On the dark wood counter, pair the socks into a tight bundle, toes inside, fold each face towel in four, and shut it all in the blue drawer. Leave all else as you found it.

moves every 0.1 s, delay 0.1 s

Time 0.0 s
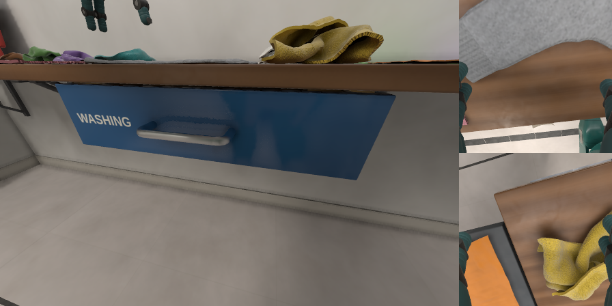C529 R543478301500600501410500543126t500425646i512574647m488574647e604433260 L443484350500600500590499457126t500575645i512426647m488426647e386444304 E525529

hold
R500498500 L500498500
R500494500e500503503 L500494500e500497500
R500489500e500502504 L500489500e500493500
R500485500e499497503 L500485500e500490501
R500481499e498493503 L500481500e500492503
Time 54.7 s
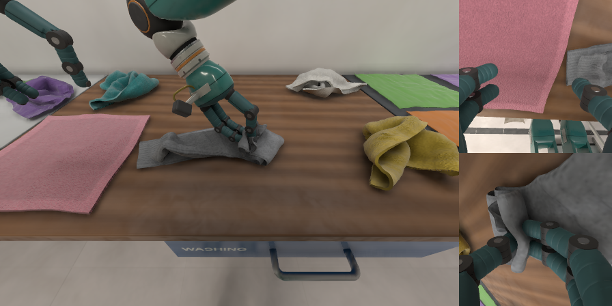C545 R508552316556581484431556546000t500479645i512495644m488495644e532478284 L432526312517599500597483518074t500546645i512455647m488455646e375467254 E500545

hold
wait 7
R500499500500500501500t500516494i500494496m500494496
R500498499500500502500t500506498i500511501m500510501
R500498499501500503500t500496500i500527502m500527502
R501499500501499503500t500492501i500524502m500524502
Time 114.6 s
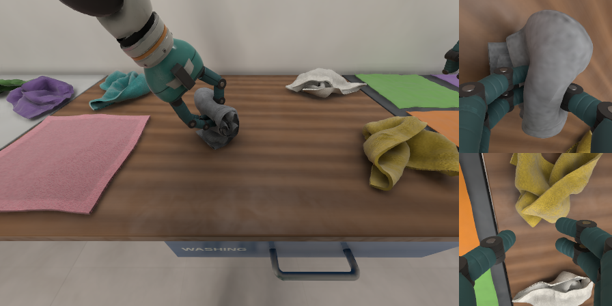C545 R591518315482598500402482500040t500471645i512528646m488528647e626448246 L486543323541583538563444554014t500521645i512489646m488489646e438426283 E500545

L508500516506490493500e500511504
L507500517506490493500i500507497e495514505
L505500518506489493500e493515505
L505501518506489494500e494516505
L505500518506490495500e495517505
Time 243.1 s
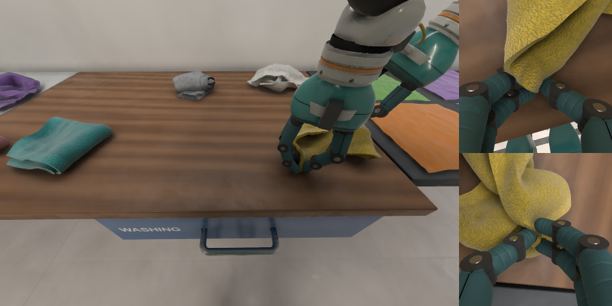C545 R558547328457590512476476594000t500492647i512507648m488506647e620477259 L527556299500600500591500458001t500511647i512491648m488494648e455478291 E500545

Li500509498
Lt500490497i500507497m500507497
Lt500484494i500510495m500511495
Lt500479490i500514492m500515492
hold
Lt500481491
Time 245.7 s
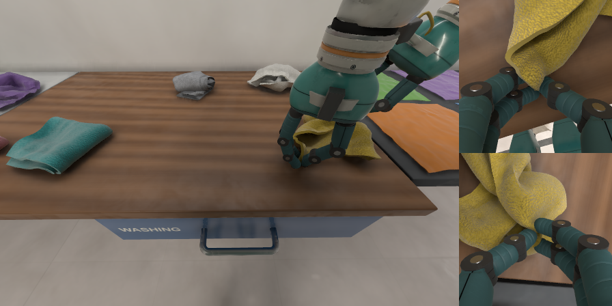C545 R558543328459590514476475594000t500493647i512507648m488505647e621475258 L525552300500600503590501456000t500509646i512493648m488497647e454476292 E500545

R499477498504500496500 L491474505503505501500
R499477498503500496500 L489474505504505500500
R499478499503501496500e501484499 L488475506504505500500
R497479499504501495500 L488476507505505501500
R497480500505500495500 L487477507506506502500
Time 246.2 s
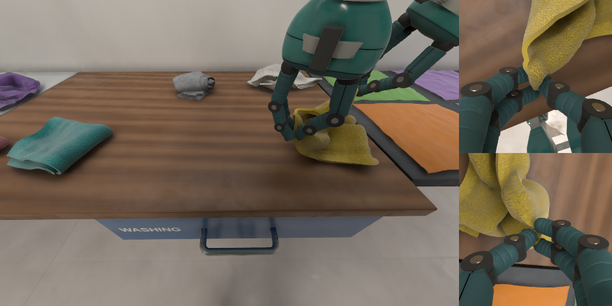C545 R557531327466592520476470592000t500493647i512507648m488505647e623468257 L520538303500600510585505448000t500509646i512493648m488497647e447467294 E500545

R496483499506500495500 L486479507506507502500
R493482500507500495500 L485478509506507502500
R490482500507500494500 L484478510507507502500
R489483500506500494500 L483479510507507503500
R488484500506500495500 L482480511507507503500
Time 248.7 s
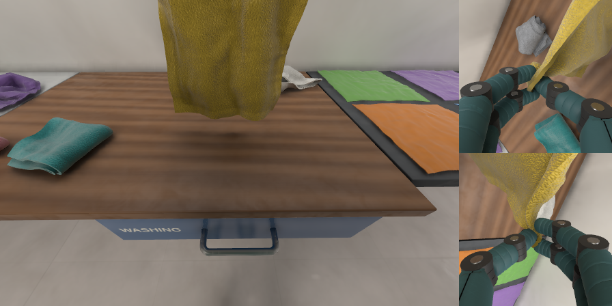C545 R522488331499579561459444572000t500493647i512507648m488505647e596450282 L470488330500579561543555428000t500508645i512493648m488498647e397434279 E500545

R496497501 L493496502501501501500
hold
hold
R501500500
hold
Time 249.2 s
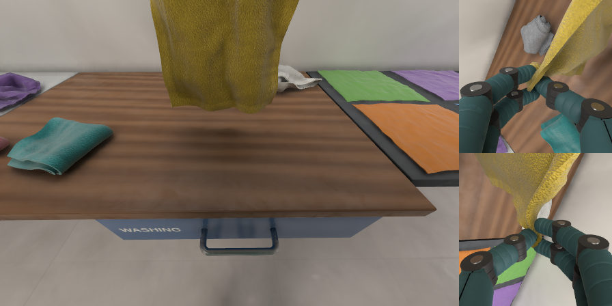C545 R520487331499579561458444572000t500493647i512507648m488505647e594450282 L468487330500579562542556429000t500508645i512493648m488498647e396434278 E500545

hold
hold
hold
hold
hold
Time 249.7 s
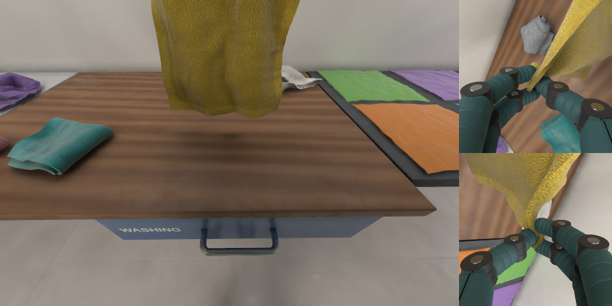C545 R520487331499579561458444571000t500493647i512507648m488505647e594450282 L468487330500579562542556429000t500508645i512493648m488498647e396434278 E500545

hold
hold
hold
hold
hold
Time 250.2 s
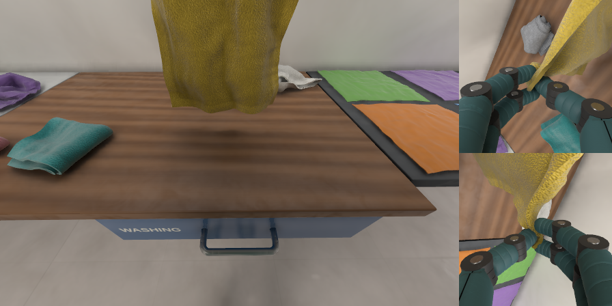C545 R520487331499579561458444571000t500493647i512507648m488505647e594450282 L468487330500579562542556429000t500508645i512493648m488498647e396434278 E500545

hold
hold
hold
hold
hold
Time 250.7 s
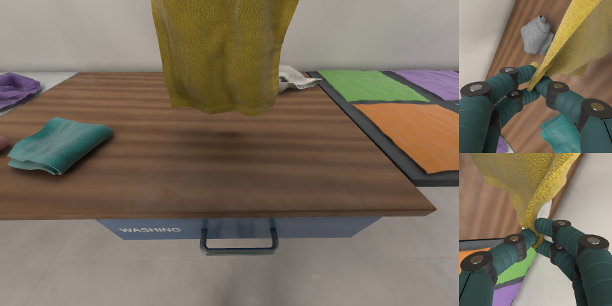C545 R520487331499579561458444571000t500493647i512507648m488505647e594450282 L468487330500579562542556429000t500508645i512493648m488498647e396434278 E500545

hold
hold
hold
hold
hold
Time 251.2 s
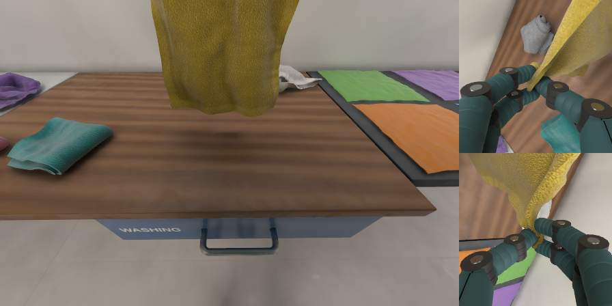C545 R520487331499579561458444571000t500493647i512507648m488505647e594450282 L468487330500579562542556429000t500508645i512493648m488498647e396434278 E500545

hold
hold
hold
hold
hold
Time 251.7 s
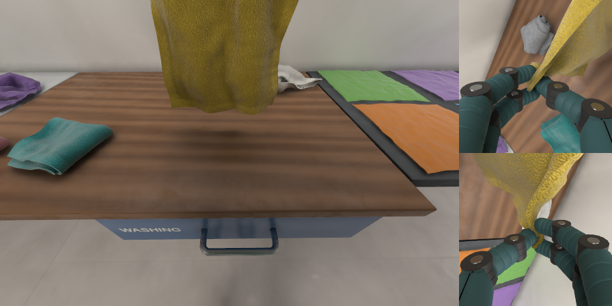C545 R520487331499579561458444571000t500493647i512507648m488505647e594450282 L468487330500579562542556429000t500508645i512493648m488498647e396434278 E500545

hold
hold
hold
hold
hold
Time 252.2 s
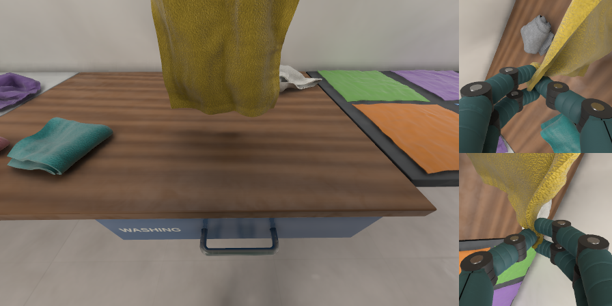C545 R520487331499579561458444571000t500493647i512507648m488505647e594450282 L468487330500579562542556429000t500508645i512493648m488498647e396434278 E500545

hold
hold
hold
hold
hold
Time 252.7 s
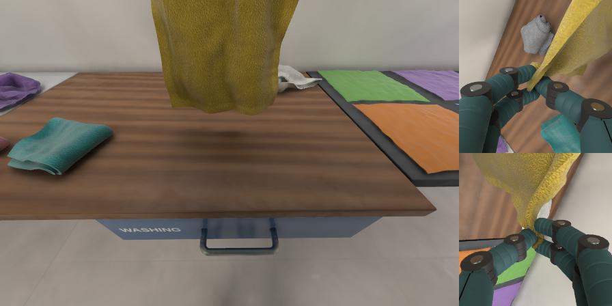C545 R520487331499579561458444571000t500493647i512507648m488505647e594450282 L468487330500579562542556429000t500508645i512493648m488498647e396434278 E500545

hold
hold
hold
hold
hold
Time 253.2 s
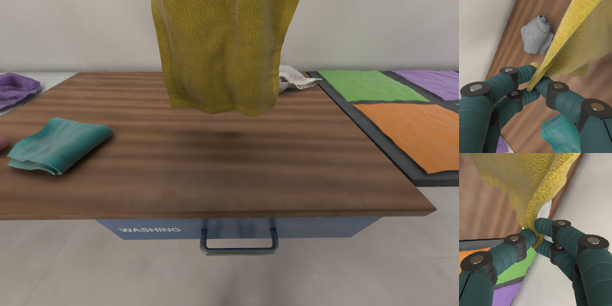C545 R520487331499579561458444571000t500493647i512507648m488505647e594450282 L468487330500579562542556429000t500508645i512493648m488498647e396434278 E500545

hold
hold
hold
R501500496500501499500 L500500497
R501500492500501500500 L500500493499501501500
R500500486499502501500 L500500487
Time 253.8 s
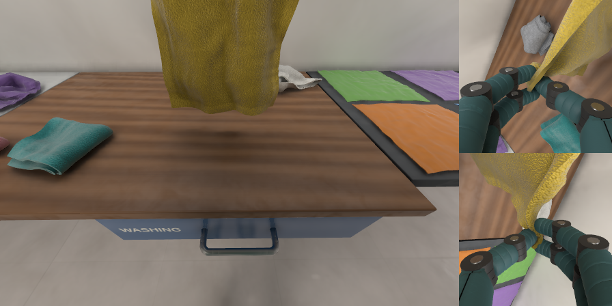C545 R520487330500579561458444572000t500493647i512507648m488505647e594449282 L468487329500579561542556428000t500508645i512493648m488498647e396433278 E500545

R500501481498502501500 L501500482499502501500
R500500476498503501500 L501500477498503502500e499492496
R500500473498503501500 L501500474497503503500
R500500472498503502500e499494499 L501500472497503503500
R500501471497504502500 L501500472497503502500
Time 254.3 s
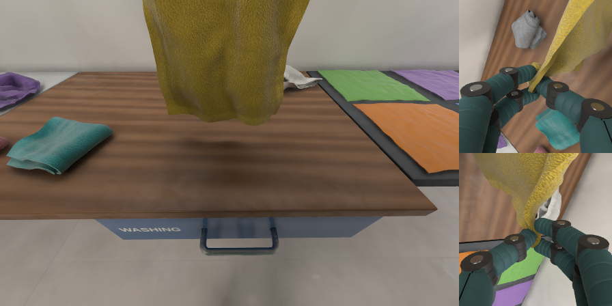C545 R520487319500580559463445575000t500493647i512507648m488505647e594449282 L469487319500581559537555425000t500508645i512493648m488498647e395430277 E500545

R500503469496504502500 L501503469496504502500
R500505467496505503500 L500505467496505503500
R500507471496505503500 L500507471496505504500
R500510478495505503500 L501511478496505504500
R500517489496505503500 L501517490496505503500
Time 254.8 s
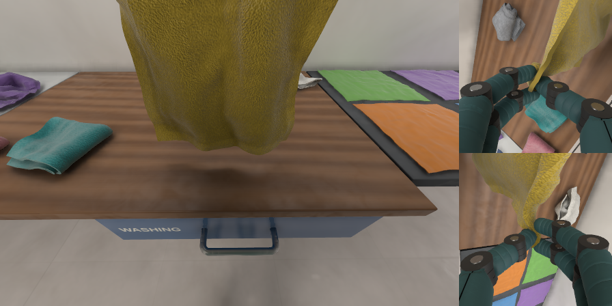C545 R520489303501584555472448581000t500493647i512507648m488505647e593447283 L469489303500584554528552419000t500508645i512493647m488498647e395428275 E500545

R500523500497505503500 L500523500496505503500
R500526507497505503500 L500526507496504503500e501512507
R500525512497504502500 L500525512497504502500e500512506
R500520518497502501500 L500520518498502501500
R500516523497500500500 L499517523498501500500
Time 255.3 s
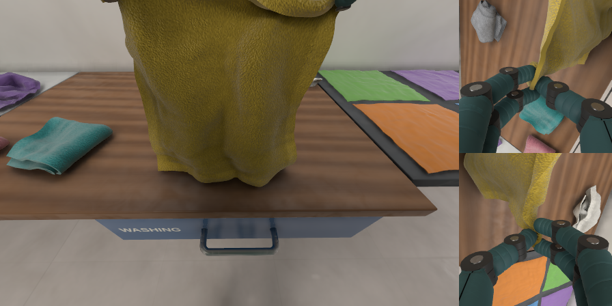C545 R520501302501587549482452586000t500493647i512506648m488505647e594455283 L469501302499587548518548414000t500508645i512493647m488498647e397433279 E500545

R500513527498500500500 L499512527498500500500
R500513528 L499513527498500500500
R500513527499500500500 L500513527498500500500
R501514526498500500500e499505500 L500513526
R500514525 L500513525499500500500
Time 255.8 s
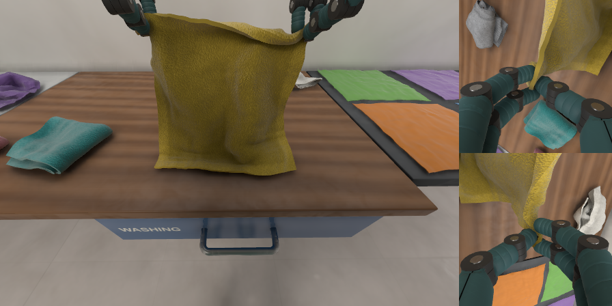C545 R520509318501589545483456588000t500493647i512506648m488505647e594461284 L469509318499590544518544412000t500508645i512493647m488498647e397441282 E500545

R500513525499500500500 L500514525499500500500
R500515524 L499516525498500499500
R500515525499500501500 L499514525
R500515524498500501500 L500515524499500500500
R500516523498500500500 L500516523498500500500
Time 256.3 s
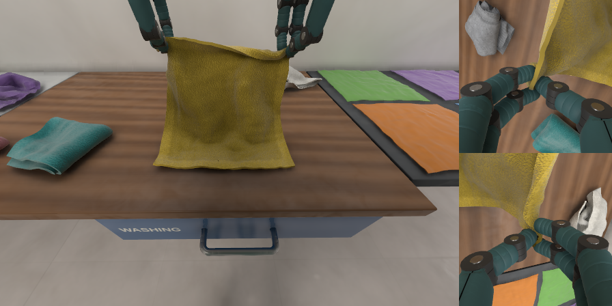C545 R520517330501590543483458589000t500493647i512506648m488505647e592465285 L469517330500591542518541411000t500508645i512493647m488498647e399446284 E500545

R501518523498500500500 L500518522497500500500
R500518522498500500500 L499518522498500500500
R500518522498500500500 L500518522498500500500
R500518521498500500500 L499519521498500500500
R501518519498500500500 L500517518498500500500
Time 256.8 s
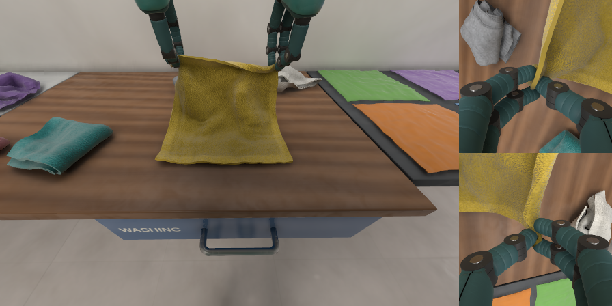C545 R520527344501593538483463591000t500493647i512506648m488505647e586471287 L469528344499593538518537409000t500508645i512493647m488498647e406455289 E500545

R500516516 L500515516498500500500
R500513513499500500500 L500513513
R500510510499500500500 L500511510499500499500
R500507508499500500500e495500502 L500507508
R500505505 L500505505499501500500
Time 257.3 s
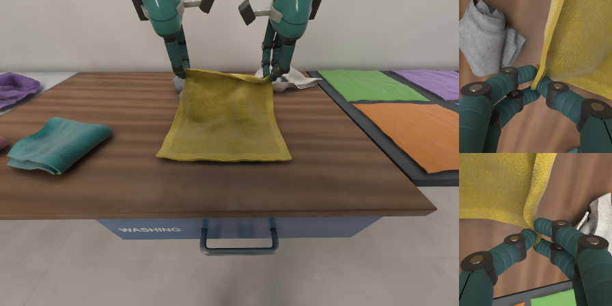C545 R520534351501594535483465592000t500493647i512506648m488505647e582474288 L469535351500594535518534408000t500508645i512493647m488498647e409459290 E500545

R500502503
L500500501500500500500
hold
hold
R501499497501500500500 L499498497501500500500
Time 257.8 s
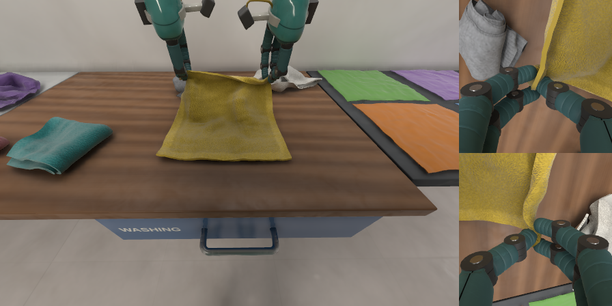C545 R520536352501594535483466592000t500493647i512506648m488505647e581474289 L469536352500594534518534408000t500508645i512493647m488498647e410460291 E500545

R500496494502500500500 L499496494503500500500
R500493490504500500500 L499493491504500500500e492491496
R499492487505500500500 L499492487506500500500e490489495
R500493483506499501500 L499492483507500500500
R500495480507499501500 L499494480508500500500
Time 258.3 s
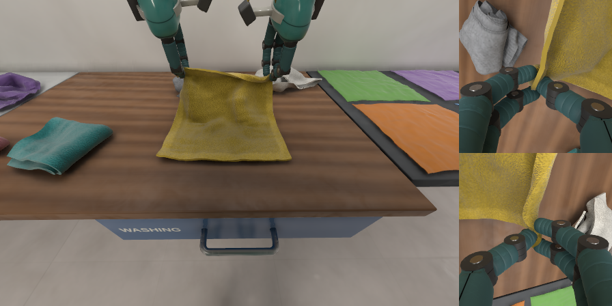C545 R520533346500591542482459589000t500493647i512506648m488505647e586473287 L468533346500591542518542411000t500508645i512493647m488498647e406456289 E500545

R500497479508500500500 L499496480508500500500
R500499478507500500500 L500499480507500500500
R500501478506500500500 L500502480506500500500
R501502478505500500500 L500502480505500500500
R501503477505500500500 L500503479505500500500
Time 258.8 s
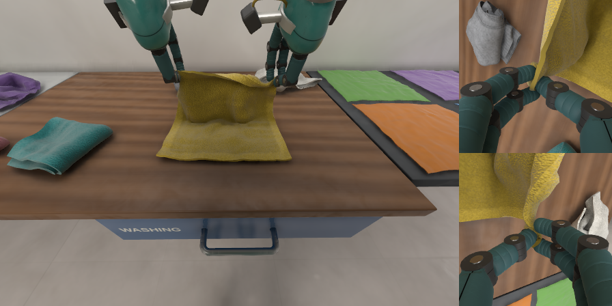C545 R520532336499585553482448584000t500493647i512506648m488505647e591474284 L468532336500585553518552416000t500508645i512493647m488498647e401456287 E500545

R500503477506500500500e505503497 L500503479506500500500
R500504478506500500500 L500504480506500500500
R500504479506501499500 L500504481506500500500
R501506479505501499500 L500506481506500501500
R500508480505500500500 L500509480505500501500
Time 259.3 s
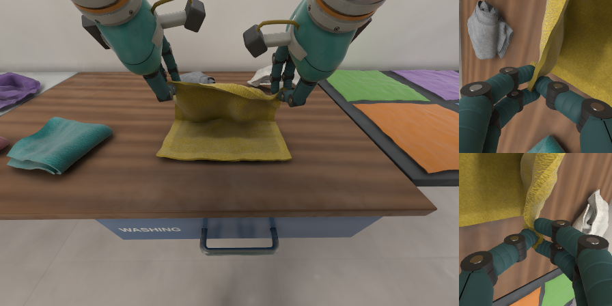C545 R520533324500579562483439577000t500493647i512506648m488505647e594477282 L468533325500579562518561423000t500508645i512493647m488498647e399459286 E500545

R500512481505500500500 L500512481505500500500
R500514482505500500500 L500514482506500500500
R500515482505500500500 L500515483506500500500
R501516483505500500500 L500516483505500500500
R501517485504500500500e497514496 L500517484503500500500
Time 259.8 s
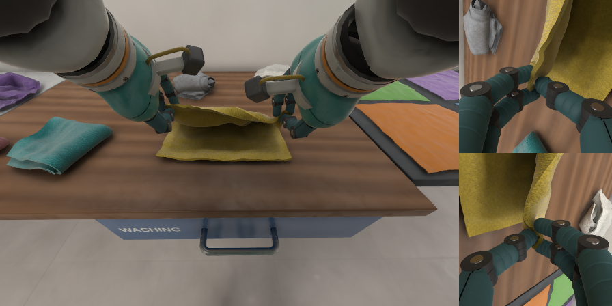C545 R520540314500572569483432571000t500493647i512507648m488505647e594486280 L468540316500572570517569429000t500508645i512493647m488498647e401467287 E500545

R500517486 L500517486502500500500
R500515488501500500500 L500516489
R500515491501501500500 L500515491501500501500
R500512494501501501500 L500512494501501501500e508504503
R500509496500501501500 L500511495500502501500e509497505
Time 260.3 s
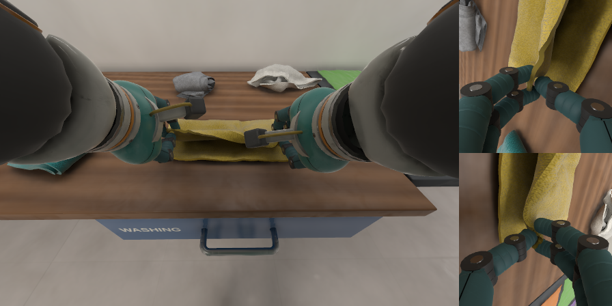C545 R520549308500570572483429569000t500493647i512506648m488505647e593493278 L468549309499569572517571432000t500508645i512493647m488498647e403477287 E500545

R501506497500501501500 L500508498e509495504
R500505498500501501500 L500505499500501501500e507496503
L500502499e505497502
R500501500
hold
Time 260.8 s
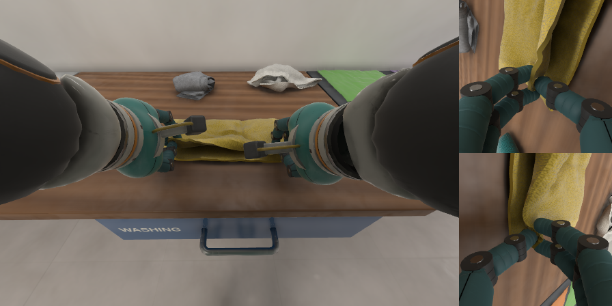C545 R520551307500570572486429569000t500493647i512506648m488505647e593496277 L468552308500569572514571431000t500508645i512493647m488498647e407475289 E500545

L500500501
Rm500486493 Li500514493m500512494
R501499500499500500500t500512493i500490494m500493495 L500500500499500501500t500490495i500508495m500506496
R501498500t500498497i500502497m500504498 L500499499t500502499i500498498m500493499
R500498500499500500500t500489499i500510499m500512500 L500498500498500500500t500510500i500490499m500485500
R500499499498501500500t500487500i500511500m500513501 L499498500t500512501i500489500m500484501
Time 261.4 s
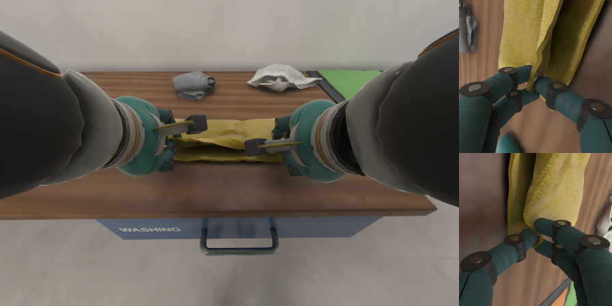C545 R520551307499570571486430570000t500493646i512507647m488506646e593496277 L468552308499570572514571431000t500507645i512492647m488497646e408474289 E500545

R500498500t500488501i500511501m500512501 L499498500498500500500t500512501i500490500m500486501
R500498500498500500500t500495500i500505500m500505500 L499499499498500500500t500505500i500495500m500494500
R501498500t500499500 L500499500498500500500t500501500i500499500m500499500
R501499499499500500500t500501500 L500499500
R500500499499500500500 L500499500499500500500t500497500i500502500m500502500
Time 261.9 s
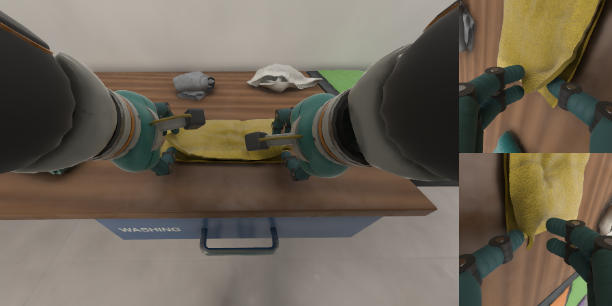C545 R520550306500572569486432572021t500480645i512518647m488519647e593495277 L468551308500573569514568428022t500520645i512481646m488481646e406472289 E500545

R500500500 Lt500494498i500505499m500505499
Lt500492497i500506498m500506498
Lt500495498i500504499m500504499
Lt500499500
Li500500501m500499500
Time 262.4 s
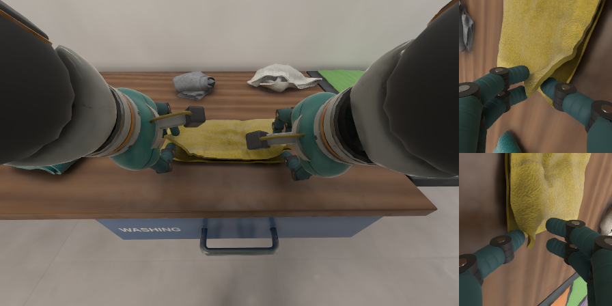C545 R520550306500573568486432572020t500481646i512518647m488518647e594494277 L468551308500573568514568428009t500513644i512487645m488487645e406472289 E500545

L500500499t500502502i500499501m500499501
R500500497499500500500 L500500497499500500500t500502501
R500500494498500500500 L500500494498500500500m500499501
R500499490497500500500 L499499490497500500500t500504501i500496501m500496501
R500499486496500500500e500498501 L499499487496500500500t500504501
R500498487496500500500 L499498488496500500500
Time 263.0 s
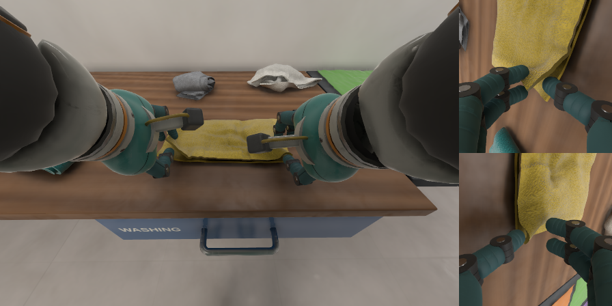C545 R521550302500576565486435575020t500481646i512518647m488518647e594494277 L468551303500576565514564425016t500517645i512484647m488483647e406472288 E500545

Li500498500
R500500499499500500500
hold
R500500500 L500500500
hold
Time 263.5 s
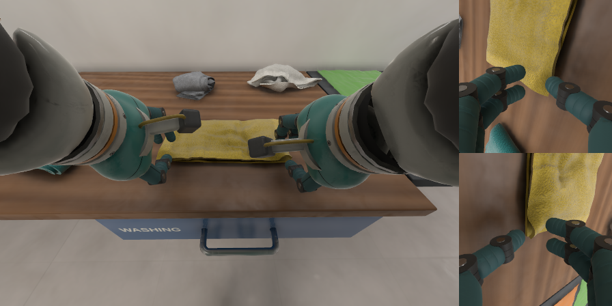C545 R521549300500577564486437576020t500481646i512518647m488518647e593494277 L467550302500577564514563424019t500519646i512482647m488482647e405471288 E500545

hold
R501497498498500500500t500497500i500503500m500503500 L500497498498500500500t500503500i500497500m500497500
R503494495496500500500t500494500i500506500m500506500 L500493495495500500500t500506500i500494500m500494500
R506489493493500500500t500494500i500506500 L501487492493500500500t500506500
R510486491490500500500 L501484489490500500500
R513483493488498499500 L502483492488498499500
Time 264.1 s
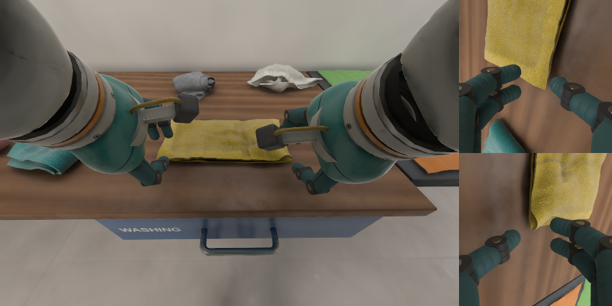C545 R522546298500582557486443581031t500475646i512523647m488523647e595492277 L468546299500582557514557419030t500524646i512477647m488477647e404468288 E500545

R515483496488496498500 L503485495487496498500
R518484500491493497500 L505488501489492497500
R521485503493490496500 L508491505492489496500
R523485505495489496500 L511492508493487496500
R524485507495488496500 L513492510492487496500
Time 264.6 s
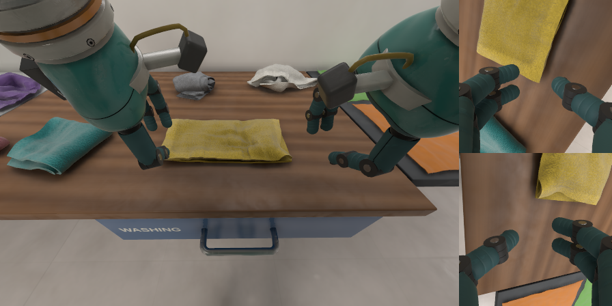C545 R533537297498591541471460587033t500474646i512524647m488524647e609475272 L471539299497592539531538413032t500525646i512476647m488476647e404459288 E500545

R526486508495488496500e522469481 L515493512492487496500
R527487510495489496500 L517494513493486496500
R527488511495489496500 L518494514493486496500
R527488511495488496500 L519495515493487496500
R527489512495488495500 L521496515493487496500
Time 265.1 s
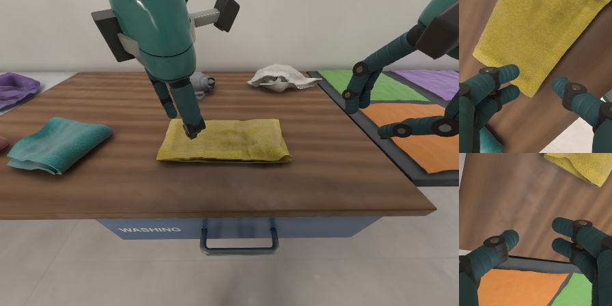C545 R546530301497594533452470582033t500474646i512524647m488524647e618463263 L479536305496597526553524418032t500525646i512476647m488476647e409459290 E500545

R527490512495488495500 L521497514493487496500
R526491511495488496500 L520497513493487496500
R525491511495488496500 L520498513493486496500
R523493511496488496500 L520499511494486496500
R521494511497488496500 L520500509495486497500
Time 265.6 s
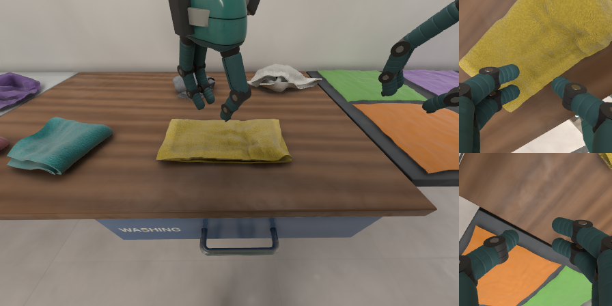C545 R561525307499597523433482572033t500474646i512524647m488524647e623455255 L491535312498599511573509433032t500525646i512476647m488476647e419461293 E500545

R520494510498487496500 L520501508497485499500
R520494509499487496500 L520502508499485501500
R520495509500487497500 L521503507500485502500
R519495509500487497500 L522505506499484502500
R518496510500486497500 L522506506499484501500
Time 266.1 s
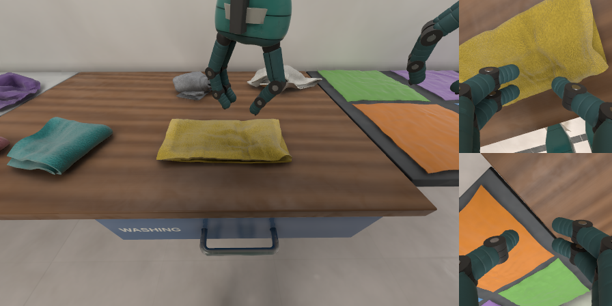C545 R573522313500598521415489552033t500474646i512524647m488524647e626452250 L503536317495600506591507459032t500525646i512476647m488476647e435464295 E500545

R517496510500486497500 L522506506500485501500
R517496510501487497500 L523507506500485501500
R516496510501487497500 L523508505499485502500
R514498509500488498500 L521508504499486502500
R512498508500490498500 L519508504500488501500
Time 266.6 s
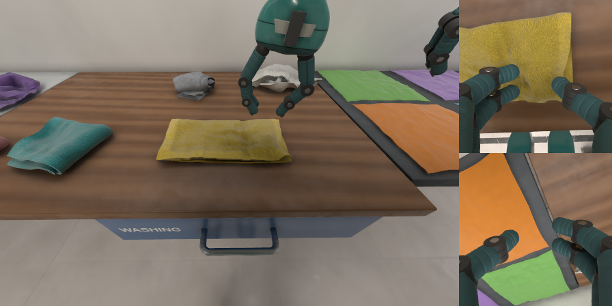C545 R582520318500598521405494529033t500474646i512524647m488524647e627451247 L515540319491600502598510486032t500525646i512476647m488476647e452468293 E500545

R509499507500491498500 L516507504500490500500
R507499505500493498500 L513506503500492500500
R506500504500495499500e500496499 L509504501500494501500
R504500503500496499500 L506503500500496501500
L503502500500498500500
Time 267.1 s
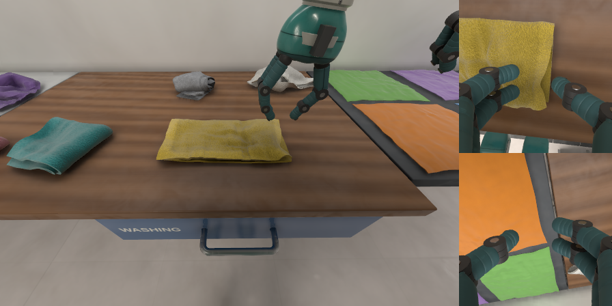C545 R585520321500598521402496518033t500474646i512524647m488524647e627451247 L521543321489599500599511499032t500525646i512476647m488476647e460470291 E500545

hold
hold
hold
L500501500t500502500i500498500m500498500
L500503501
L500506501t500501500i500499500
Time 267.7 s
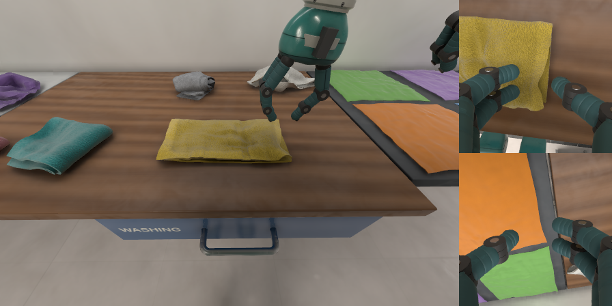C545 R585520321500598521401497517033t500474646i512524647m488524647e627450247 L522543321489599500599511500032t500525646i512476647m488476647e461471290 E500545

L499509500
L499511500500500501500
L499511500
L500511500
L500512500
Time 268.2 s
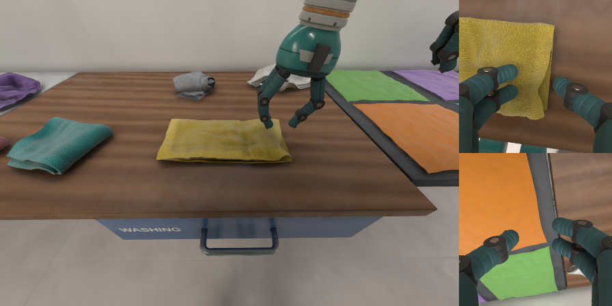C545 R585520321500598521401497517033t500474646i512524647m488524647e627450247 L522549321488599500599512500035t500527646i512475647m488474647e463474289 E500545

L500512500
L500510500
L500507500
L500506500
L500505500
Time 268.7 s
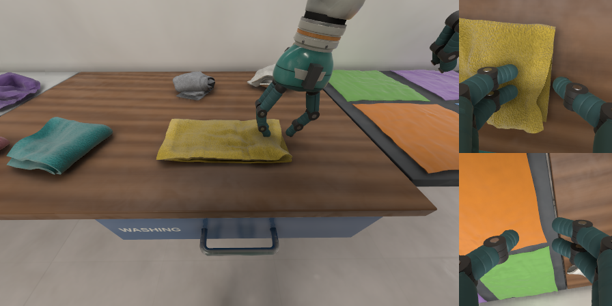C545 R585520321500598521401497517033t500474646i512524647m488524647e627450247 L521554321488599500599512500035t500527646i512475647m488474647e464477289 E500545

L500504500
hold
hold
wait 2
L500501500
L499503500
